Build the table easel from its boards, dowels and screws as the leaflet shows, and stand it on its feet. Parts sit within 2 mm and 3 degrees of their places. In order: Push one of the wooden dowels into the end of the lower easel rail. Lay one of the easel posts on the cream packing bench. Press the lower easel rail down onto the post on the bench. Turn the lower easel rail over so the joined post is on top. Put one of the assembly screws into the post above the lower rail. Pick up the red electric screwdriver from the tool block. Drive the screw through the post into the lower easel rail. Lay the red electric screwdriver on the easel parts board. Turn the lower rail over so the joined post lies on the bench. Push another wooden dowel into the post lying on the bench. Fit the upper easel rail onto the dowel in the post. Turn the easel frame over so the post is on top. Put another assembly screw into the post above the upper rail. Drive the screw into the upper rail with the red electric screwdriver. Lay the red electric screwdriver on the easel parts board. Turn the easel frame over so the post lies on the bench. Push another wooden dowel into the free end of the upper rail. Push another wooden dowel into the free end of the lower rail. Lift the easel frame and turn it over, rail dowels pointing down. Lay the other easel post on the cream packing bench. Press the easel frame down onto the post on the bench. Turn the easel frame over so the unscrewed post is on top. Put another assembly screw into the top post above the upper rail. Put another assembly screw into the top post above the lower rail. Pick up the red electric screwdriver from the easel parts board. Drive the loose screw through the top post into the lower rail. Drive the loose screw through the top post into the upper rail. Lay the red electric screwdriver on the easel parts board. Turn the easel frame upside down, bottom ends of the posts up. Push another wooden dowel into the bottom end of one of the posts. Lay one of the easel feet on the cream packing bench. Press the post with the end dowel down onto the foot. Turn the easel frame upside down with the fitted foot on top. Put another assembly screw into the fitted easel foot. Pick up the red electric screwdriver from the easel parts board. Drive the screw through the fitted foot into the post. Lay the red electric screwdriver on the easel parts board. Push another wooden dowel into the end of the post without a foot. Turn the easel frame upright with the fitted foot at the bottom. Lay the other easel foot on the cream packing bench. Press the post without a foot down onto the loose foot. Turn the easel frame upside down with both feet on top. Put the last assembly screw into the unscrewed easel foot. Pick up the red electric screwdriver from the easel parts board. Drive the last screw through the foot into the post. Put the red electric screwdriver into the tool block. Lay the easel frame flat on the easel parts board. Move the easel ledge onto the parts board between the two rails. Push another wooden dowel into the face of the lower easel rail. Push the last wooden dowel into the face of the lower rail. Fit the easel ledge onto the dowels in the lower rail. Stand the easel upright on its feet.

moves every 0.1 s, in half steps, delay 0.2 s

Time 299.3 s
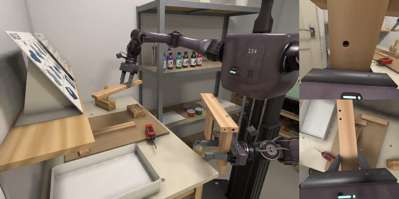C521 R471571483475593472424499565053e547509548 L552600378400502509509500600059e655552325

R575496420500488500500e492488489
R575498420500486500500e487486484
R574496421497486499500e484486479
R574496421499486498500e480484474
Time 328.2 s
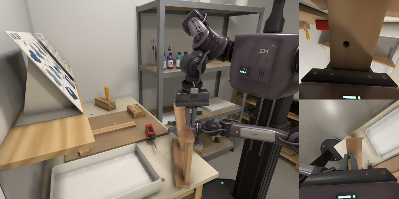C521 R540579386505600501400505508008e555489457 L526612439400500508492500400059e652597387

hold
hold
hold
R500496504
R500488504
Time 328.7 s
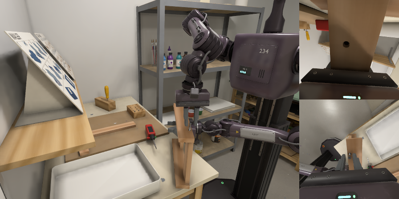C521 R541579386505600501400505508022e555489457 L526612439400500508492500400059e652597387

R499478507
R496470514500502500500
R489474531500508500497
R478488552501516502500
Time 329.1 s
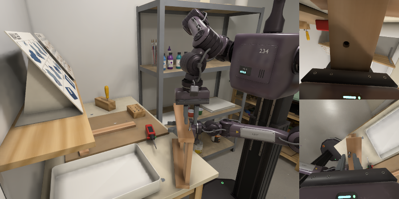C521 R540576387505600501400505508022e556487459 L526612439400500508492500400059e652597387

R468504573501522502500e473494560
R462518588500524500500e467500574
R460528596500526500500e467508578
R458532597501528502500
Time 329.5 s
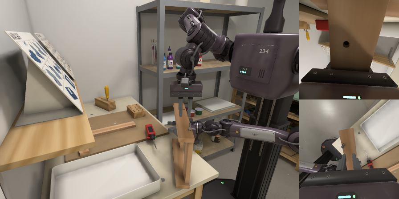C521 R534575399504600501402504521019e549486472 L526612439400500508492500400059e652597387

R458530597503528501500
R460528596503528501500
R460530596501528502500e486516573
R460530596501528502500e492514570
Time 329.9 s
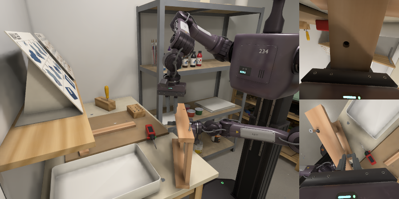C521 R524582420504600501409503541019e543489490 L526612439400500508492500400059e652597387

R460530596501528502500e495518568
R459530594501528502500e498522564
R459530594501528502500
R459530594501528502500e499536564
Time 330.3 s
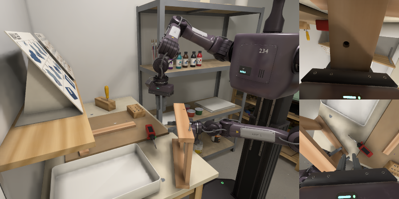C521 R515589441503600500420502560019e542493507 L526612439400500508492500400059e652597387

R460530596500528500500e502538560
R460528596500528500500
R459528594501528502500
R458528592501528502500e507538544
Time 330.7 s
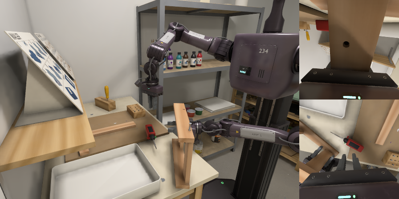C521 R505596462503600500435502576019e543500521 L526612439400500508492500400059e652597387

R459530594501528502500
R459530594501528502500
R461528593501528502500e508532528
R461530593501528502500e508530523
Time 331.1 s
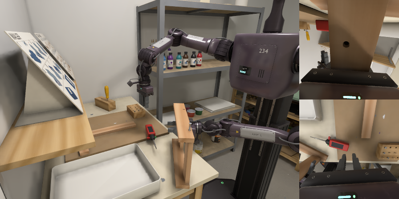C521 R495602483502600499452501588019e545507531 L526612439400500508492500400059e652597387

R459530594501528502500e502530512
R458528592501528502500e500534509
R462526588501526502500
R467524578501522502500
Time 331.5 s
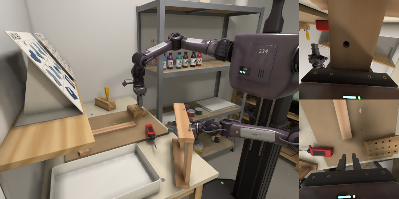C521 R485609504501600499472501596019e547514535 L526612439400500508492500400059e652597387

R475518560501518502500
R485512540501512502500
R492504520501506502500
hold
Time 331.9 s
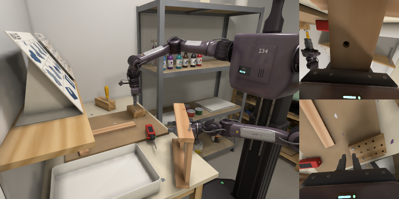C521 R478614519501600499488501599019e546518534 L526612439400500508492500400059e652597387

hold
R502498499
hold
hold
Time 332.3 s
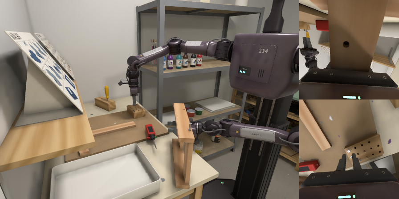C521 R477615521500600500489500599019e546518534 L526612439400500508492500400059e652597387

hold
R503498496
hold
R503498496
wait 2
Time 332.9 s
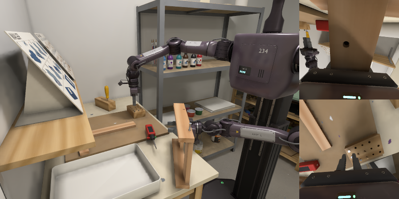C521 R477615521500600500489500599019e546518534 L526612439400500508492500400059e652597387

R503504501
R503510501
R502520499
R502528499500502500500
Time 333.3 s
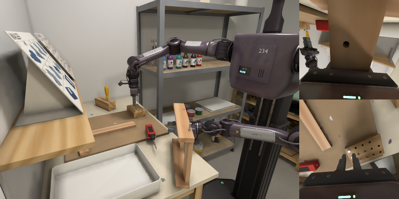C521 R477616521500600500489500599019e545519534 L526612439400500508492500400059e652597387

R503534501
R504536500
R502530499
R502522499
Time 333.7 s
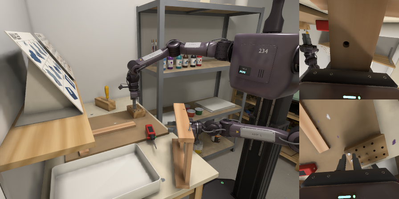C521 R477624521500600500490500600019e544522532 L526612439400500508492500400059e652597387

R504514498
R502508499
hold
hold
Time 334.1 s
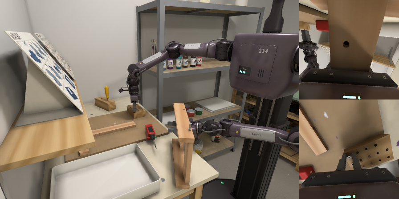C521 R477627521500600500490500600019e544524531 L526612439400500508492500400059e652597387

hold
R504498498500500500481
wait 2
R503498501
hold
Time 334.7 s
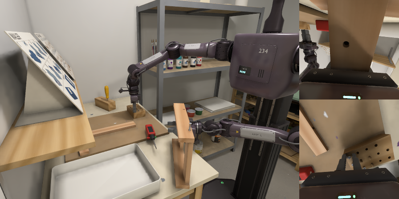C521 R477628521500600500490500600016e544524531 L526612439400500508492500400059e652597387

hold
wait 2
R502492499
R502480499
R502464499
